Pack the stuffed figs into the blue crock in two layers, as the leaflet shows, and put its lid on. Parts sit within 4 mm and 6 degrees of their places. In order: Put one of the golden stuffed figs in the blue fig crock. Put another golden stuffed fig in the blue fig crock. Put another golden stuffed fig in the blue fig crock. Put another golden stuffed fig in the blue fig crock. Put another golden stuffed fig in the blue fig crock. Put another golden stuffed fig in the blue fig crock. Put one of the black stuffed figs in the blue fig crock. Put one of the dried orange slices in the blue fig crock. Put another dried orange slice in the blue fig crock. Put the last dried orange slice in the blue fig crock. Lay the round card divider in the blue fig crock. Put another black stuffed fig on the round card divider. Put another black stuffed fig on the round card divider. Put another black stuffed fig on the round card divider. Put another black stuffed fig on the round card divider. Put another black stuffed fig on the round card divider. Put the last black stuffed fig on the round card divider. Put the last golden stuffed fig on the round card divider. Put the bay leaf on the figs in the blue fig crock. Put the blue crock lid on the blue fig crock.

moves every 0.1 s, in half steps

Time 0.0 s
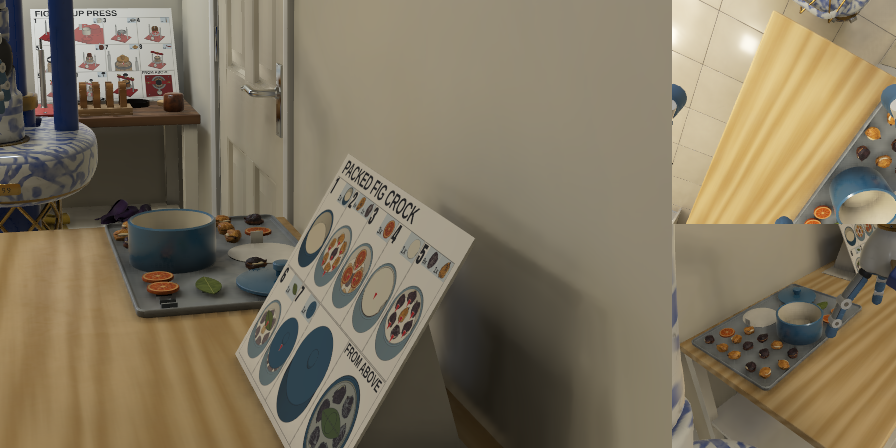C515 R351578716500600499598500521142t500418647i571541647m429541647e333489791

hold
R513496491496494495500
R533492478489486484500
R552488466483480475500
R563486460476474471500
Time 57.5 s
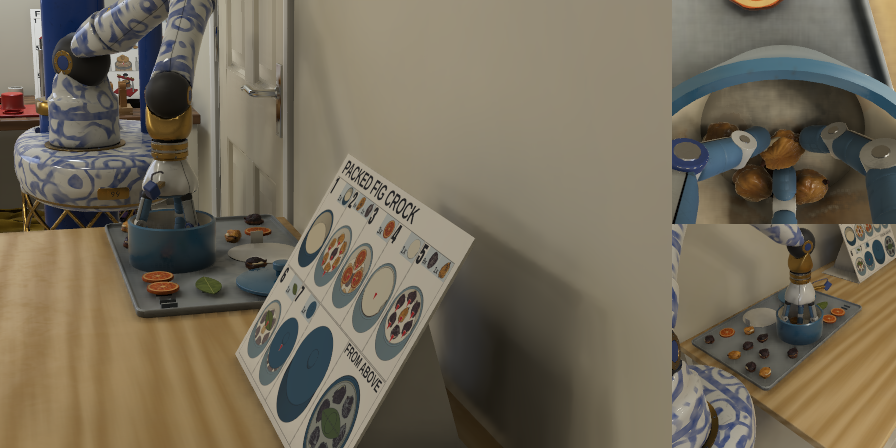C515 R435635693500600500424500565026t500480646i519511646m482511647e435527761

hold
Rt500501500i500500501
hold
Rm501499500
Rt500501500i500500499
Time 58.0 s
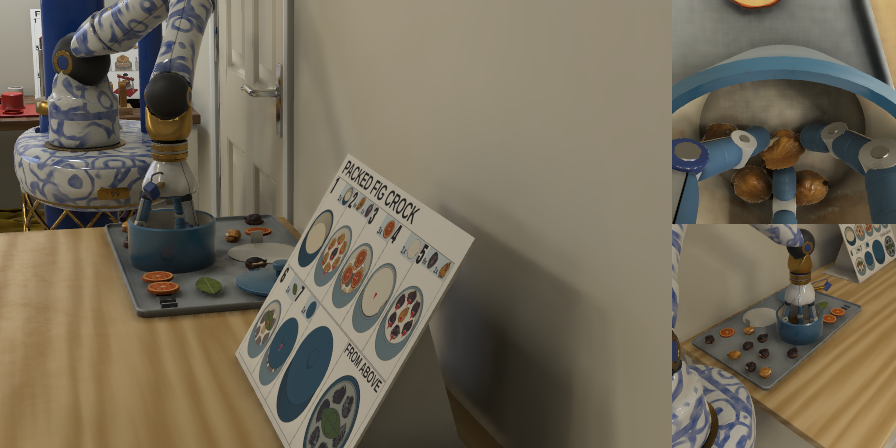C515 R435635693500600500424500565026t500480647i519511647m482511647e435527761

Rt500500499m499500500
Rt500499500i501501500m499501500
Rt500498500i502501500m498501500
Ri501501500
Ri499500500
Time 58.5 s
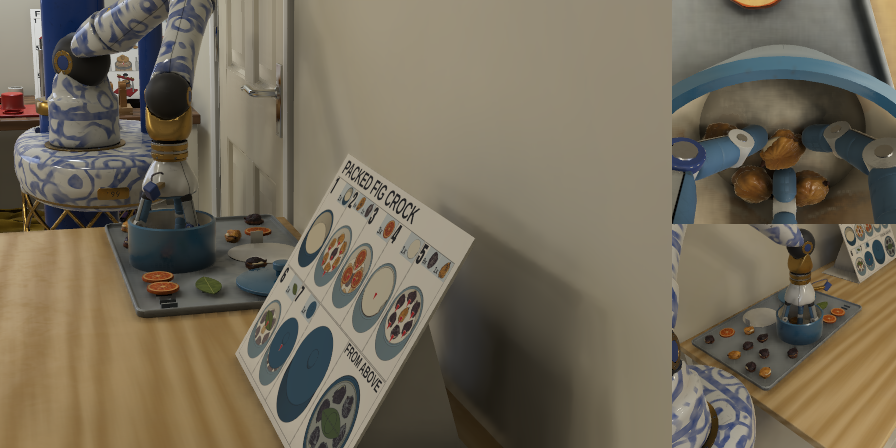C515 R435635693500600500424500565030t500478647i520512646m480512647e435527761

Rt500499500i499499500
R500498500t500499500i500500501
R500484500t500499500
R500468500500504500500i501500501
R500468500500526500500i501500500
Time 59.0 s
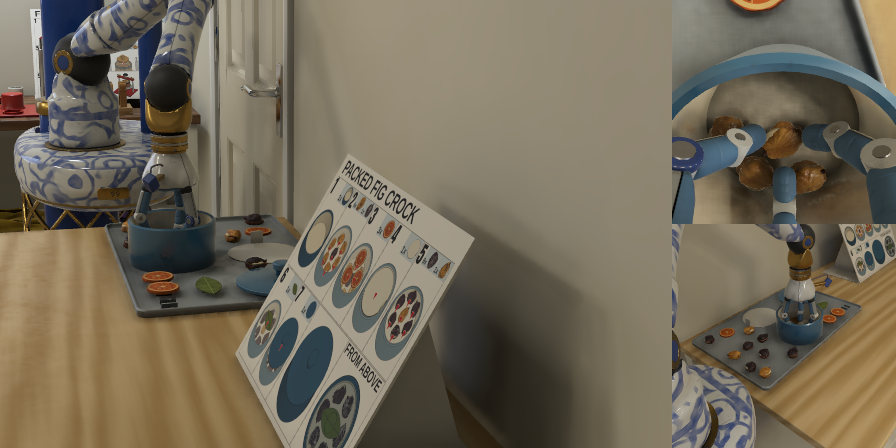C515 R435630693500600500426500567031t500477647i520512647m480512647e435526762

R500476500500548500500
R500482500500556500500e515508514
R500486500500554500500
R500494500500534500500
hold
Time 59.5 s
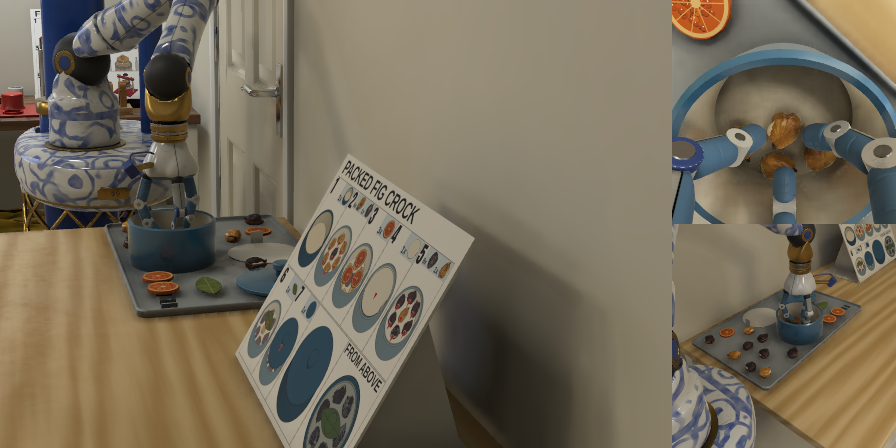C515 R436627693500600500459500591031t500476647i521512647m480512647e437526765

hold
hold
hold
Rt500509500i499500502m501499502
Rt500527499i499502506m497501506
Rt500545491i493500508m502498508
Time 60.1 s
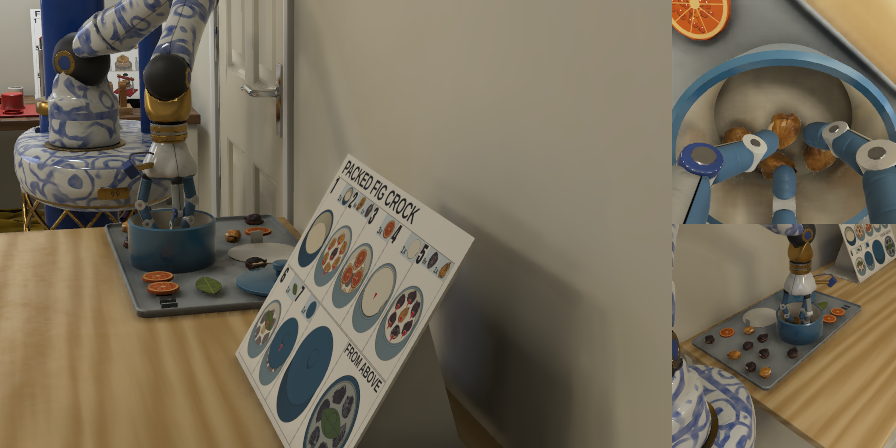C515 R435627693500600500458500591022t500494648i521514651m478513651e437526765

Rt500545484i493500506m506496506
Ri493499502
Rt500514490i495498500
Rt500506495i497499500
hold
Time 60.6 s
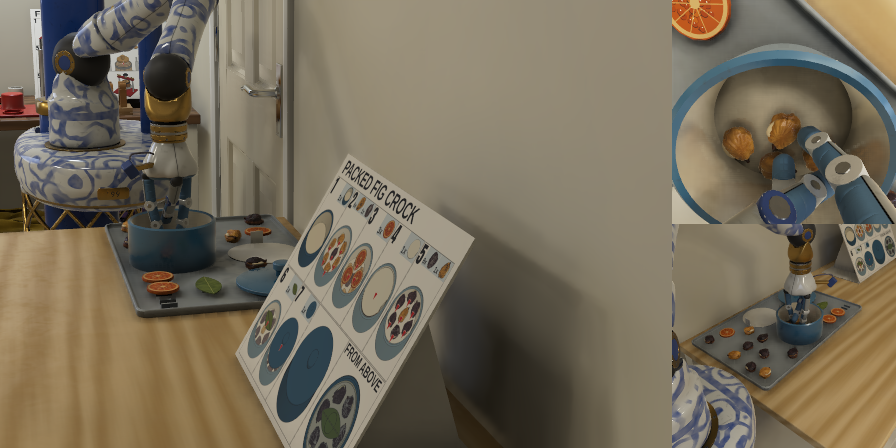C515 R435627693500600500458500591030t500533631i514513655m484509656e437526765

R499502502498498499500
R499514512490494497500m500499500
R497526520481488496500
R499522512484490495500
R503514492
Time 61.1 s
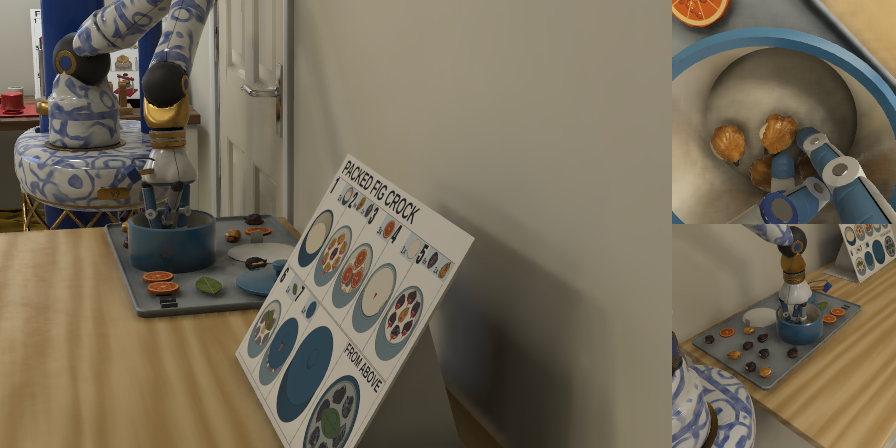C515 R435631695504599490453511587030t500534630i513513655m484508656e437523769

R507506478
R506502475500502500500
R505500474500504500500
R505500474500504500500
R505500476
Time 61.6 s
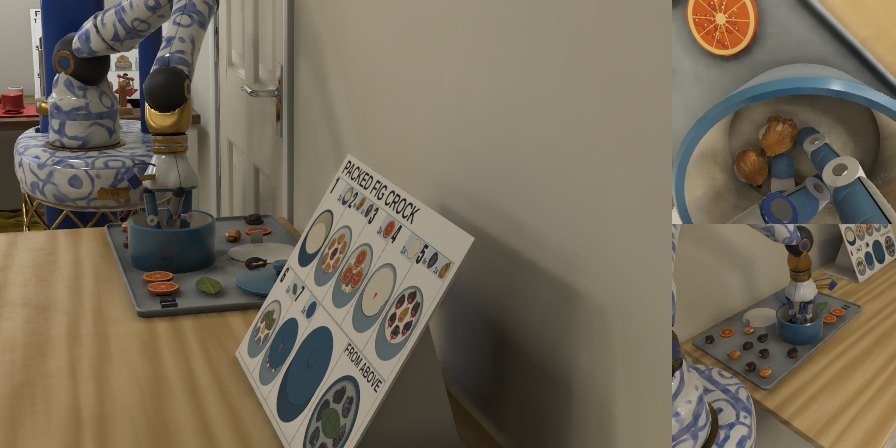C515 R437632688503599490454510588030t500534630i513513655m484508656e438527764

R503498480500502500500
R501498488
hold
R500500500
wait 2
R502500497500496500500
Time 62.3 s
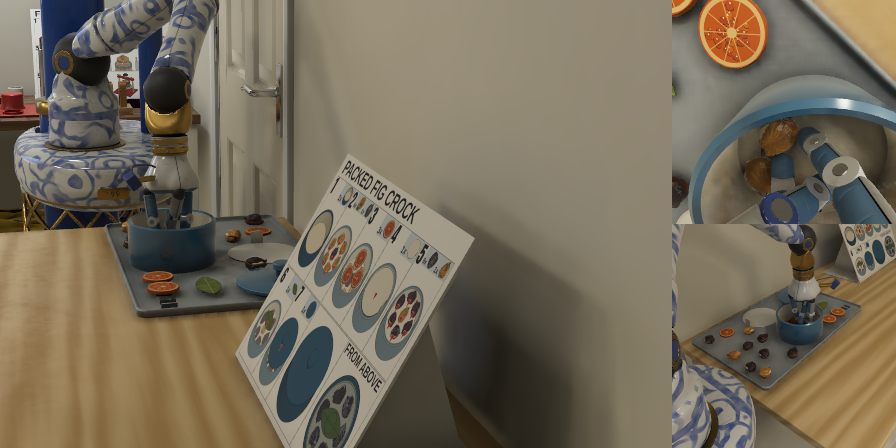C515 R437632686503599490455510589030t500534630i513513655m484508656e437529763

R502500494500494500500
R502500491500492500500
R502498491500492500500
hold
R500498500
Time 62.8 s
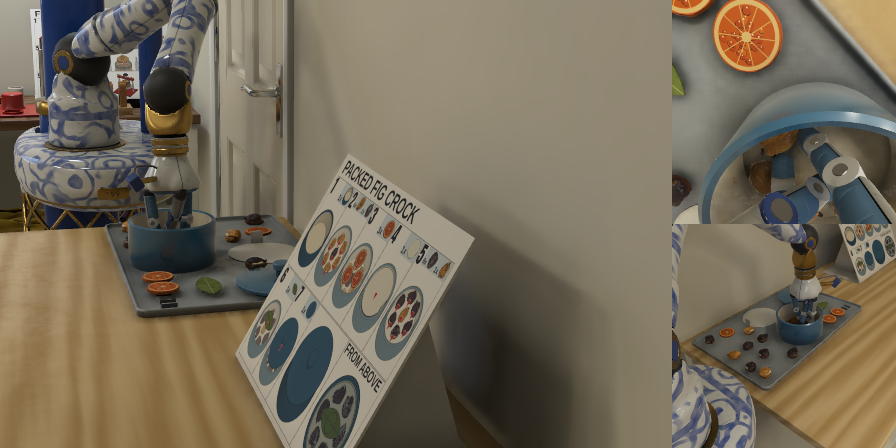C515 R438632685504599491450510586030t500534630i513513655m484508656e437529761

R497484508
R492466517
R490446527506500502500
R492436534512500504500
R495442531514500505500
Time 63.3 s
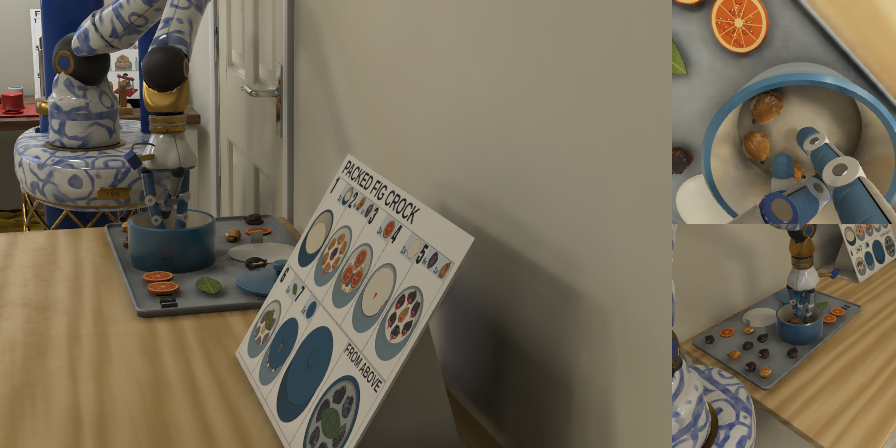C515 R436624689503600493450508586030t500534630i513513655m484508656e435523766

R497456525514500505500
R498476513
hold
hold
hold
Rt500495504i503501500m497502500
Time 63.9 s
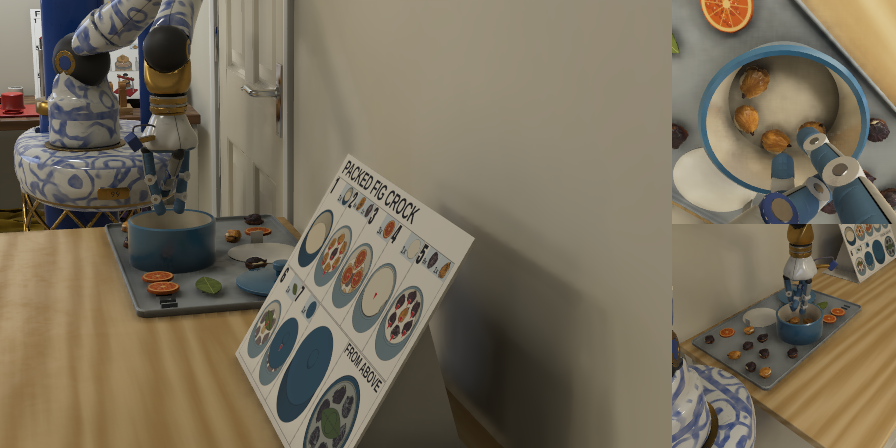C515 R436616693500600500450500586030t500534630i513513655m484508656e434520768

Rt500470519i518509502m483510502
Rt500439526i539519499m463522499
Rt500413517i548524493m453528492
Rt500415498i542521489m460524489
Rt500445491i526513491
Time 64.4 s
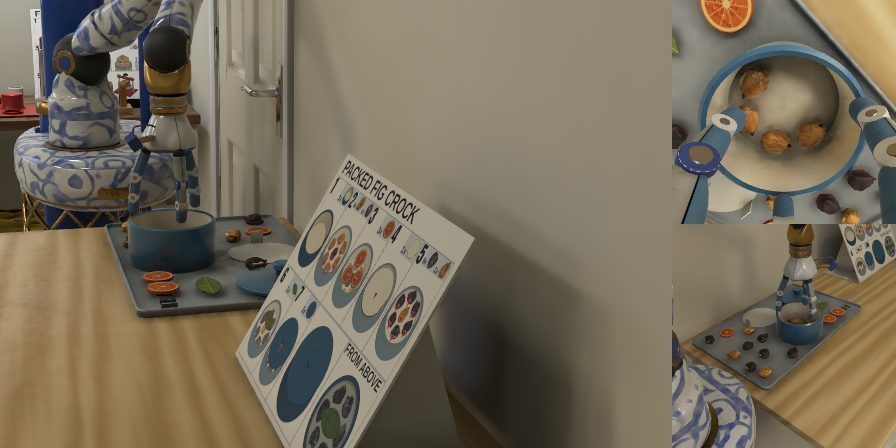C515 R436616693500600500450500586112t500445655i558535652m441534652e434520768

Rt500473492
hold
Rt500497498
R498500506500484500500t500505499i496497500m505498500
R492500514500458500500t500511500i491495500m510495500e492488507
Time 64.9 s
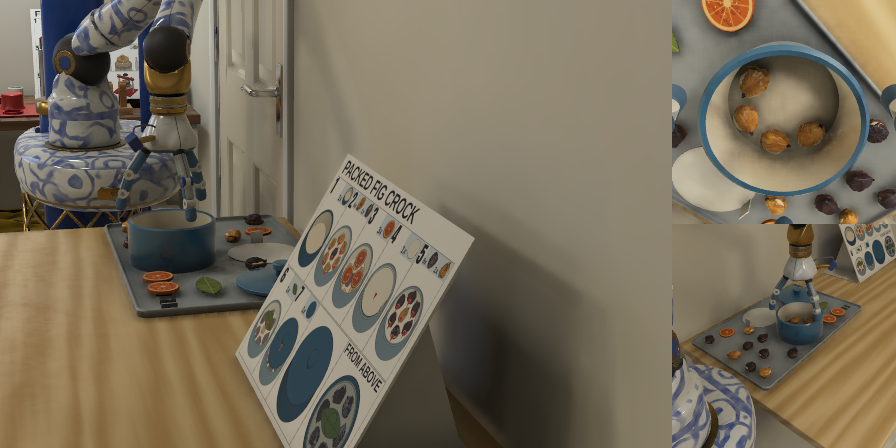C515 R435616694500600500446500584142t500420647i569540647m431540647e434520768

R488500523500430500500t500513500i491495500m510494500
R485500531500410500500t500510499i491495499m509494499
R481500533500398500500t500506499i491495499m509494499
R479500535500394500500t500504500i491495500m510494500
R481500533500394500500t500505500i490494500m511494500
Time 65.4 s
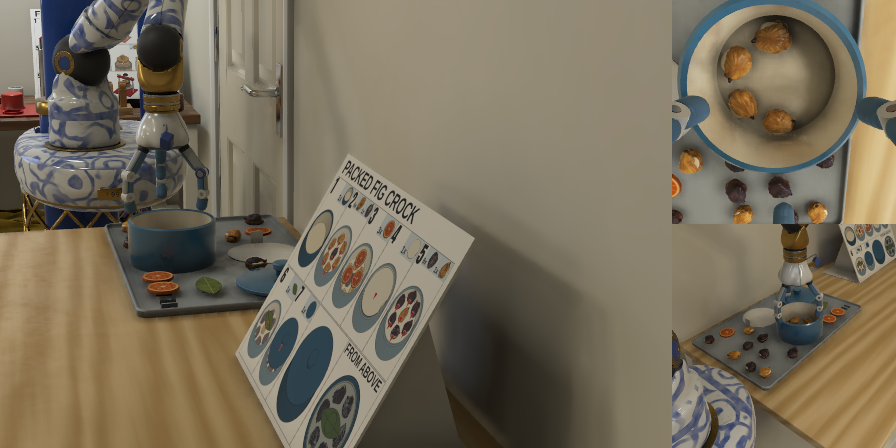C515 R431616701500600499402500519110t500435646i554531647m447530646e426511770

R481500533500394500500t500506500i490494500m511494500
R481500533502394501500t500508500i490494500m511494500
R481500533502394501500t500509500i490494500m511494500
R482500534500394500500t500509500i490494500m510494500
R481500536500394500500t500509500i490494500m510494500
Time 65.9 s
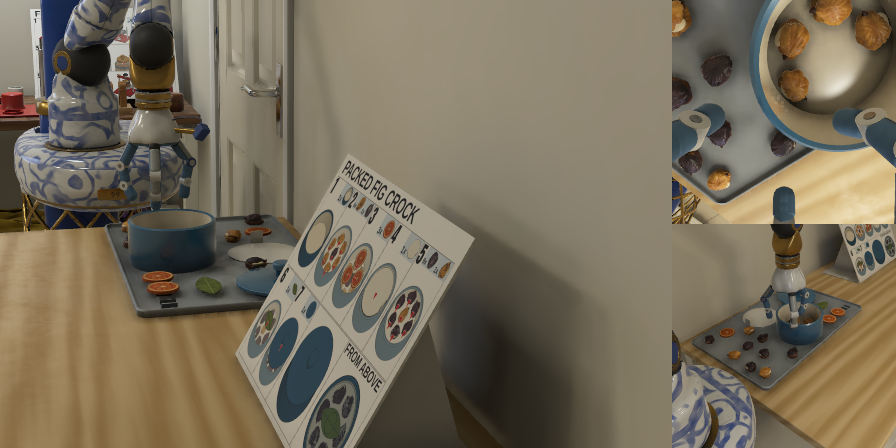C515 R426617710500600499430500429078t500447646i539523647m463521646e414502772

R479500535500394500500t500508500i489494500m510494500
R481500533503394500500t500511500i489494500m510494500e465480507
R481500533503394500500t500512500i490494500m504498500
R481500533500394500500t500512500i495497500m504498500
R479500535500394500500t500512500i497498500m503498500
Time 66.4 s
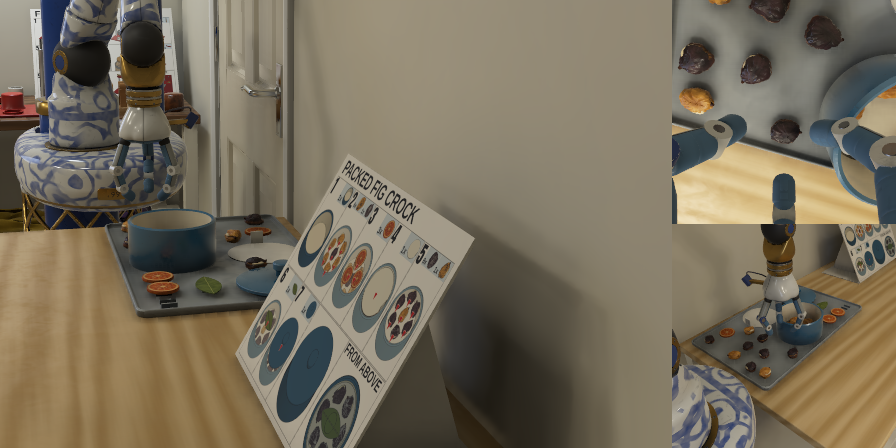C515 R421617719501600499520499402048t500463647i525514647m474515646e403496774

R482500534502394501500t500501500i497498499m502499500
R482502534502396501500t500499500i497498499m503498500
R481502533500394500500t500504500i499500500m501499500
R481500533501394498500t500503500i499500500
R481500533502394501500i499500500m501500500
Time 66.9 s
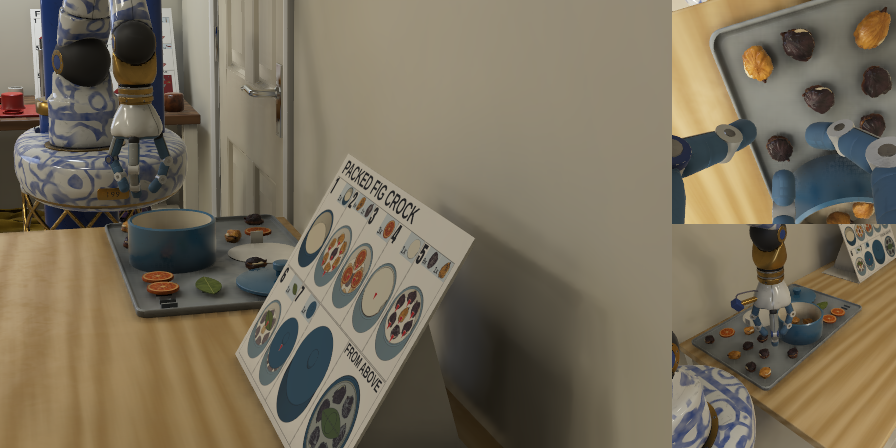C515 R416617728501600500592499462039t500470647i523513646m477513646e394493777

R481500533502394501500t500503500i501500500m500501500
R481500533500396500500t500502500i499499500m502499500
R479500535500394500500t500502500i501500500m499500500
R481502536502394501500t500501500m499500500
R486514529502412501500i501501500
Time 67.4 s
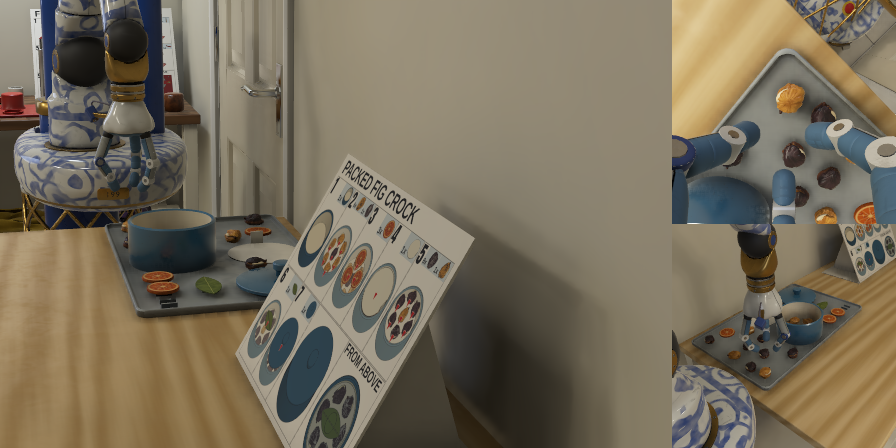C515 R410618737500600500583500555038t500472647i523513646m477513646e388490781

R490532517501440498500t500501500
R494534508501468498500
R498518503
hold
hold
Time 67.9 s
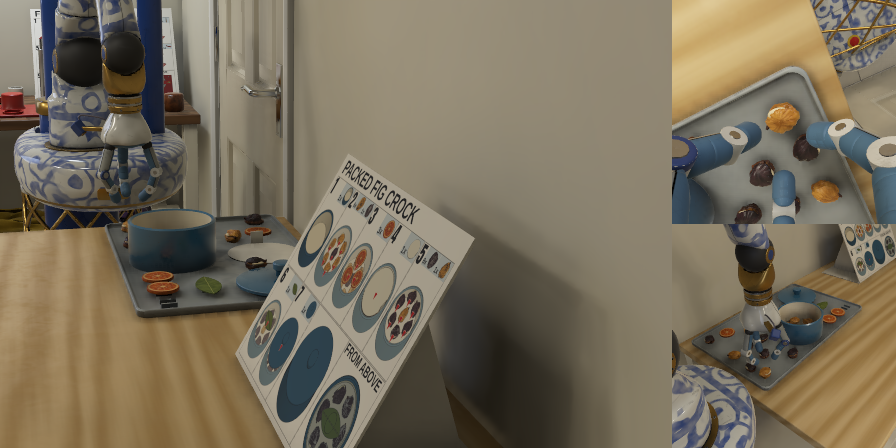C515 R409623740500600500564500577038t500473647i523514646m477513646e388491777

hold
R500518500500502500500
R499538502499504502500e527516470
R499548502499506502500
R499546502
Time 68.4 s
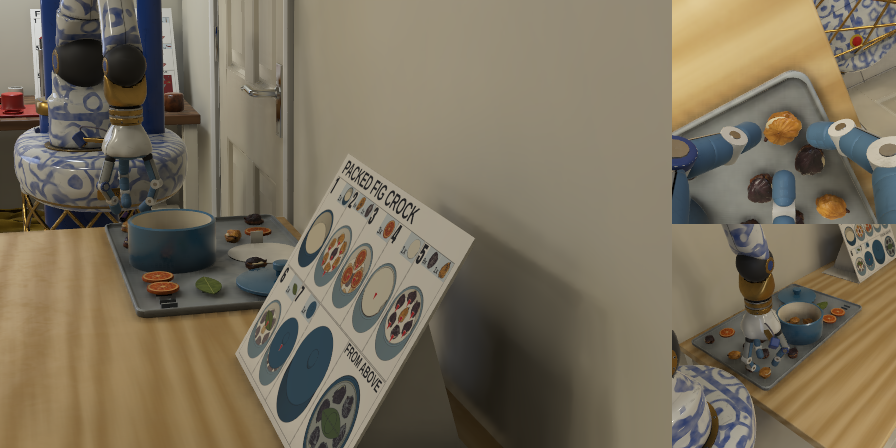C515 R409628740500600500565500576038t500473647i523514646m476513646e392494772

R499542502
R500534500
R500520500
hold
hold
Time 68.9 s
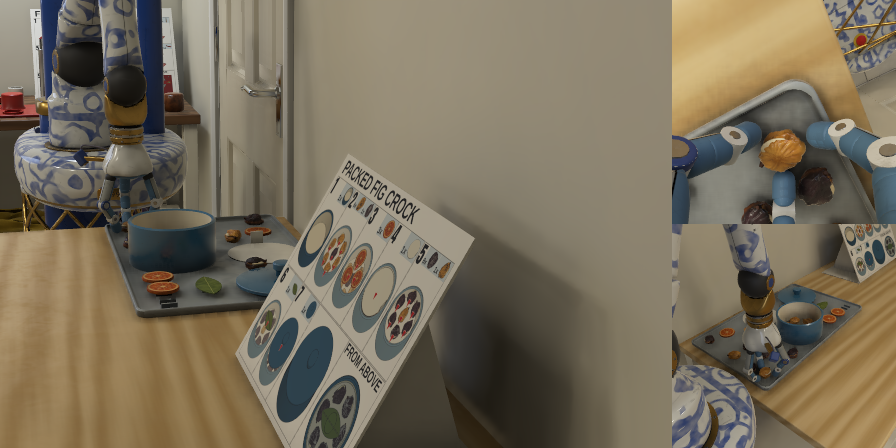C515 R409637740500600500566500575038t500473647i523514646m476513646e396498765

hold
Rt500505500i496498500m504498500
hold
Rt500505500i496498500m504498500
Rt500505500i496497500m504498500
Rt500505500i496497500m504498500
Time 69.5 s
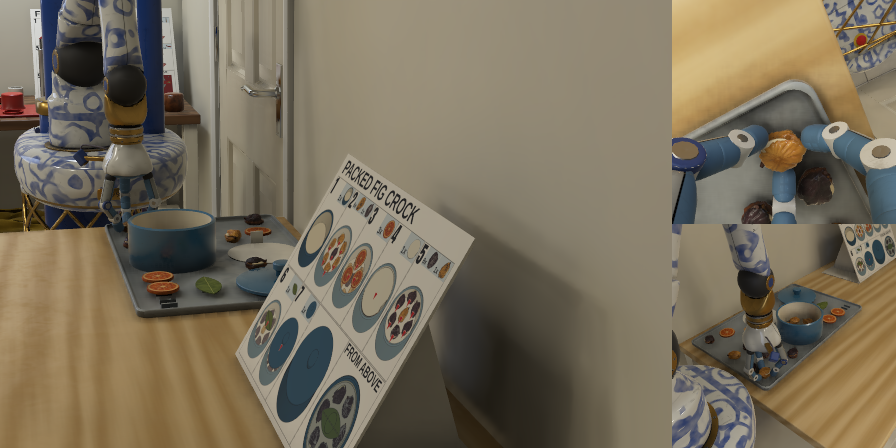C515 R409637740500600500566500575028t500479647i519511646m481511647e396498765

Rt500503500i496497500m502499500
Rt500502499i497498499m503498499
Rt500505498i495497497m506496497
hold
hold
R500474500t500504498
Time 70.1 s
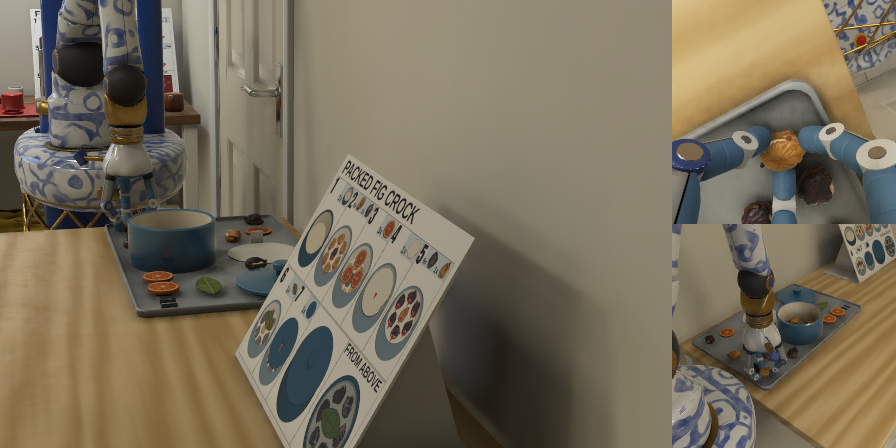C515 R409637740500600500566500575024t500481647i518510646m482511646e396498765

R500444500m505497498
R500418500
R504406495
R518422469503492500500
R534448438503482500500
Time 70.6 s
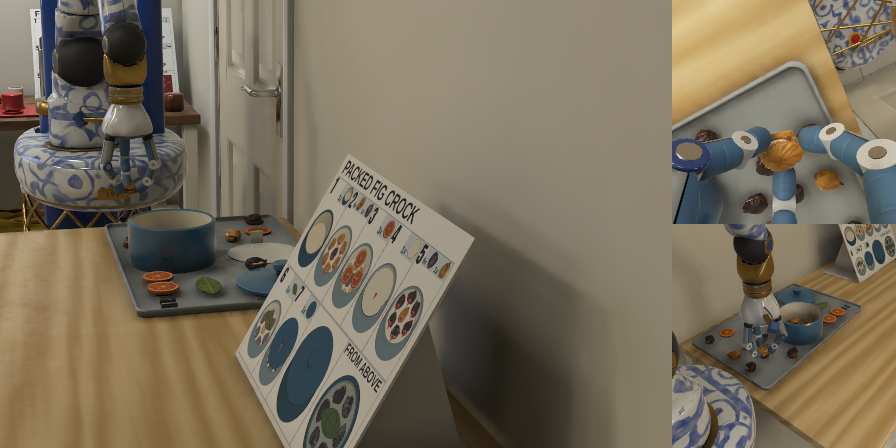C515 R410618738500600500565500576024t500481647i518510646m482511646e387490781

R548476416500476500500
R551492411500474500500
R552500407500474500500
R553502405498474499500e535536436
R552502407498472499500e535538439
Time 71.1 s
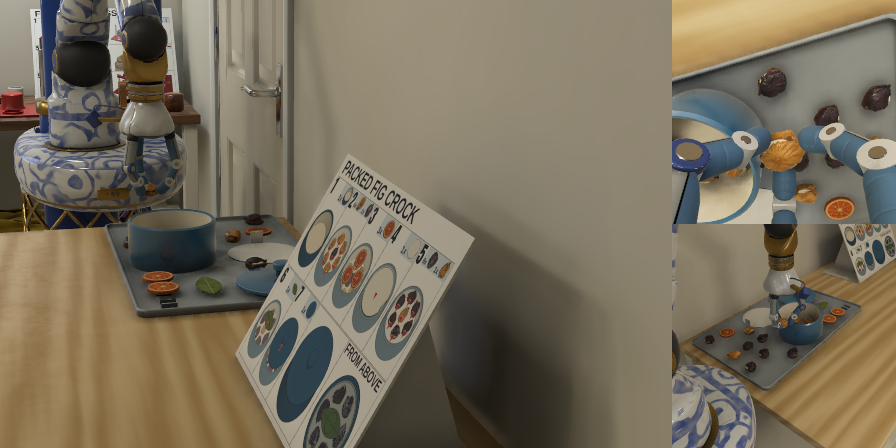C515 R424614714499600501546500589024t500481647i518510646m482511646e394497766

R552502409498472499500
R551508411498474499500
R545516419498478499500
R527532450498486499500
R511542481
